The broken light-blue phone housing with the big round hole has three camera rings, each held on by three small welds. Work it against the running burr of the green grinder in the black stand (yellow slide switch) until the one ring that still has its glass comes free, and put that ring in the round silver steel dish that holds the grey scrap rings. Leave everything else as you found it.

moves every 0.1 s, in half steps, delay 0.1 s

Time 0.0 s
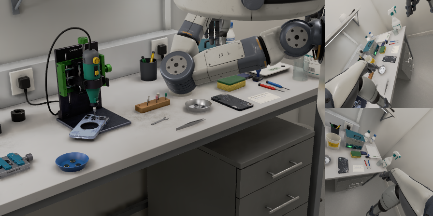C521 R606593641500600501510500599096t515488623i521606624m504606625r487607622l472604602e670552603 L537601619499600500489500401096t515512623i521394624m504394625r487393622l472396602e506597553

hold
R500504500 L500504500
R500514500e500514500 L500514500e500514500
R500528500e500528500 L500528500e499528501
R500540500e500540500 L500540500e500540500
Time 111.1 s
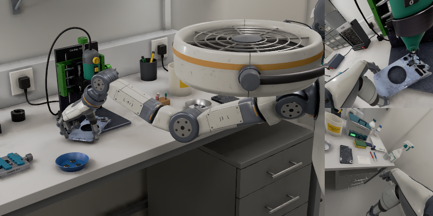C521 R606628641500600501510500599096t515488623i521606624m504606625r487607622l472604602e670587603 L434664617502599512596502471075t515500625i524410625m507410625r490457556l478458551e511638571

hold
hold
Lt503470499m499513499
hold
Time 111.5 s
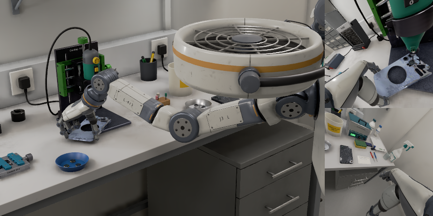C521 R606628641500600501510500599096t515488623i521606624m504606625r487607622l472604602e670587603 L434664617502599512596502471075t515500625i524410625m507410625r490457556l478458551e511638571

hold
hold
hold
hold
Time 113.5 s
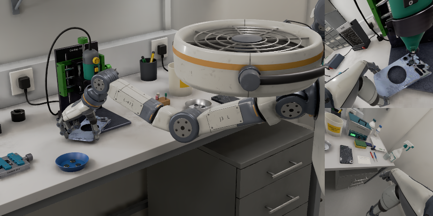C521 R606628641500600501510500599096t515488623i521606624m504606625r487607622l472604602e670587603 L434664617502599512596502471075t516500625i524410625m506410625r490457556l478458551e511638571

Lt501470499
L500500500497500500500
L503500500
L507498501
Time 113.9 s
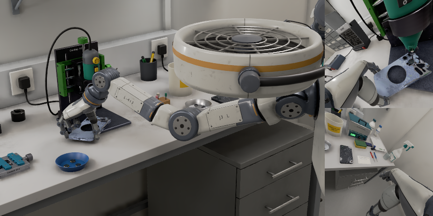C521 R606628641500600501510500599096t515488623i521606624m504606625r487607622l472604602e670587603 L434664617501600508596502471075t516500625i524410625m506410625r490457556l478458551e511637571

L511500503
L510500504
hold
hold
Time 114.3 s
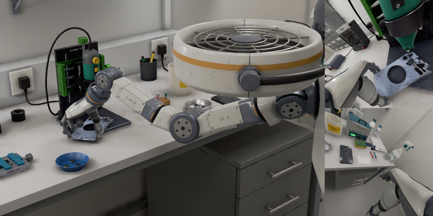C521 R606628641500600501510500599096t515488623i521606624m504606625r487607622l472604602e670587603 L436664617501600508596502471075t516500625i524410625m506410625r490457556l478458551e512639571

hold
hold
hold
hold
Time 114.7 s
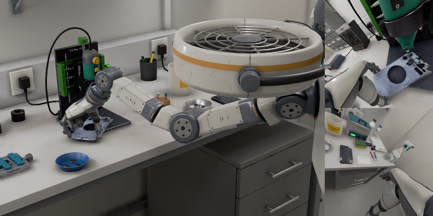C521 R606628641500600501510500599096t515488623i521606624m504606625r487607622l472604602e670587603 L436664617501600508596502471075t516500625i524410625m506410625r490457556l478458551e512639571

Lt500470499m501512499
hold
hold
hold
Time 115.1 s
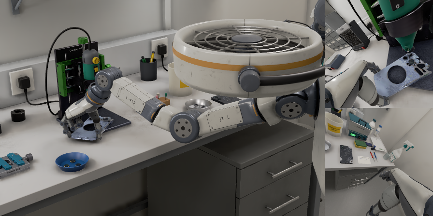C521 R606628641500600501510500599096t515488623i521606624m504606625r487607622l472604602e670587603 L436664617501600508596502471075t515500625i524410625m507410625r490457556l478458551e512639571

hold
hold
hold
hold
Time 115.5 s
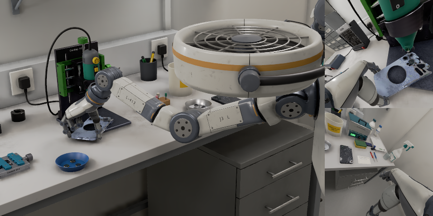C521 R606628641500600501510500599096t515488623i521606624m504606625r487607622l472604602e670587603 L436664617501600508596502471075t515500625i524409625m507409626r490457556l478458551e512639571

hold
hold
hold
hold
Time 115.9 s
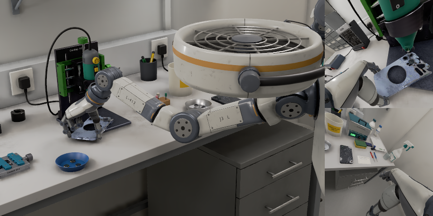C521 R606628641500600501510500599096t515488623i521606624m504606625r487607622l472604602e670587603 L436664617501600508596502471075t515500625i524409625m507409626r490457556l478458551e512639571

hold
hold
hold
hold
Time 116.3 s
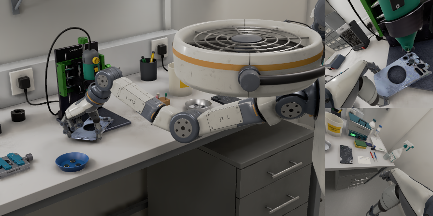C521 R606628641500600501510500599096t515488623i521606624m504606625r487607622l472604602e670587603 L436664617501600508596502471075t515500625i524409625m507409626r490457556l478458551e512639571

hold
Lt502471498m500513498
hold
hold
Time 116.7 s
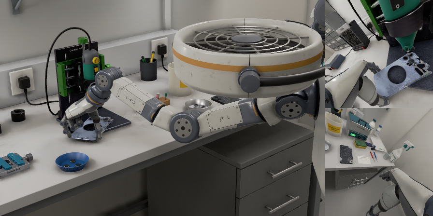C521 R606628641500600501510500599096t515488623i521606624m504606625r487607622l472604602e670587603 L436664617501600508596502471075t515500625i524409625m507410625r490457556l478458551e512639571

hold
hold
hold
hold
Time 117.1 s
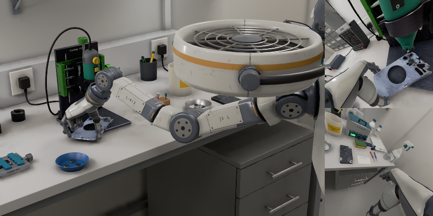C521 R606628641500600501510500599096t515488623i521606624m504606625r487607622l472604602e670587603 L436664617501600508596502471075t515500624i524410625m507410625r490457556l478458551e512639571

hold
hold
hold
hold
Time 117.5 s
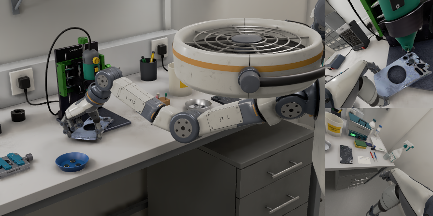C521 R606628641500600501510500599096t515488623i521606624m504606625r487607622l472604602e670587603 L436664617501600508596502471075t515500624i524410625m507410625r490457556l478458551e512639571

hold
hold
hold
hold
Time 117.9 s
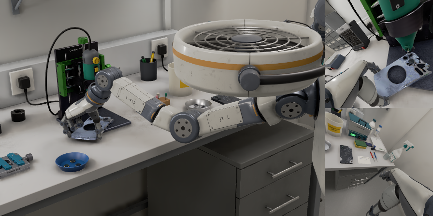C521 R606628641500600501510500599096t515488623i521606624m504606625r487607622l472604602e670587603 L436664617501600508596502471075t515500624i524410625m507410625r490457556l478458551e512639571

hold
hold
hold
L500500506
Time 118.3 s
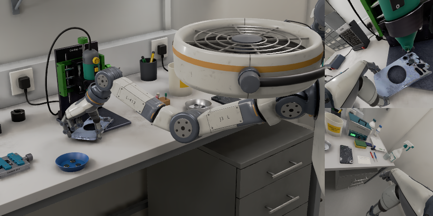C521 R606628641500600501510500599096t515488623i521606624m504606625r487607622l472604602e670587603 L436664617501600508596502471075t515500624i524410625m507410625r490457556l478458551e512639571

L500500511
L499500513500504500500
L496500510500506500500
L494500508500506500500
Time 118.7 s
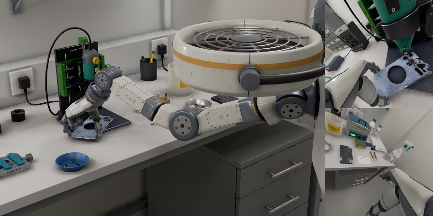C521 R606628641500600501510500599096t515488623i521606624m504606625r487607622l472604602e670587603 L435664619501600508595501469075t515500624i524410625m507410625r490457556l478458551e512638572

L494500508500506500500
L496500507500506500500
L496500507501506501500
L497500506501506501500
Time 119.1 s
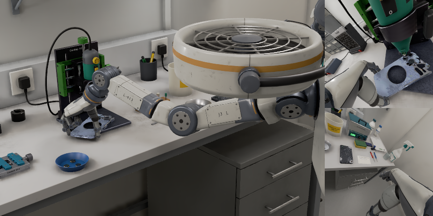C521 R606628641500600501510500599096t515488623i521606624m504606625r487607622l472604602e670587603 L434664621501600508594501466075t515500624i524410625m507410625r490457556l478458551e511635573

L496498504500508500500
L496498504500508500500
L496498504500508500500
L497500506500508500500
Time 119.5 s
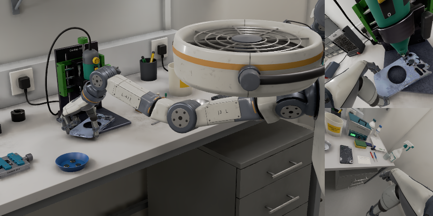C521 R606628641500600501510500599096t515488623i521606624m504606625r487607622l472604602e670587603 L433664622501600508592502460075t515500624i524410625m507410625r490457556l478458551e510633574

L496500504500506500500
L496500504500506500500
L497500506500508500500
L497500506500508500500
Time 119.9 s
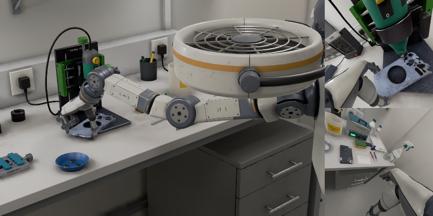C521 R606628641500600501510500599096t515488623i521606624m504606625r487607622l472604602e670587603 L433664623502600508589502455075t515500624i524410625m507410625r490457556l478458551e510630574

L497500506500508500500t503470499
L497498503501506501500
L499498501501506501500
L501500499500508500500
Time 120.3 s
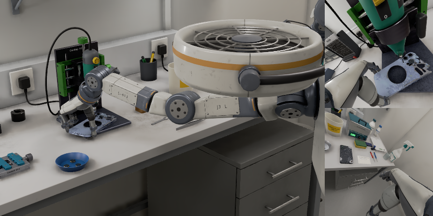C521 R606628641500600501510500599096t515488623i521606624m504606625r487607622l472604602e670587603 L432664624502600508587502451075t516500624i524410625m507410625r490457556l478458551e509627575

L504500496500508500500
L506500494500508500500
L507500493500508500500t499470499
L508500492500506500500
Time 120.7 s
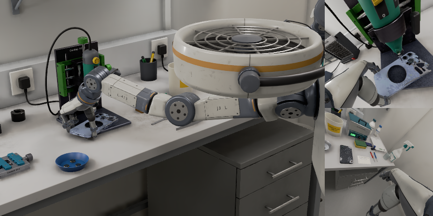C521 R606628641500600501510500599096t515488623i521606624m504606625r487607622l472604602e670587603 L433664623503600508584502446075t518500625i524409625m507410625r490457556l478458551e509628574

L507500487500506500500
L504500490
hold
hold
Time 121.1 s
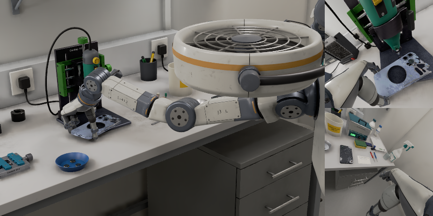C521 R606628641500600501510500599096t515488623i521606624m504606625r487607622l472604602e670587603 L434664621503600508582502443075t516500625i524410625m507410625r490457556l478458551e509631572

hold
hold
hold
hold
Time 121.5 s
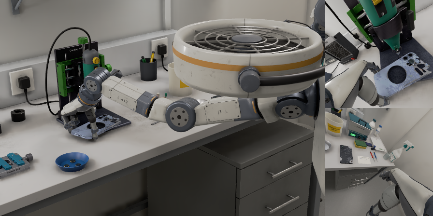C521 R606628641500600501510500599096t515488623i521606624m504606625r487607622l472604602e670587603 L434664621503600508582502443075t516500625i524410625m507410625r490457556l478458551e509631572

hold
hold
hold
hold
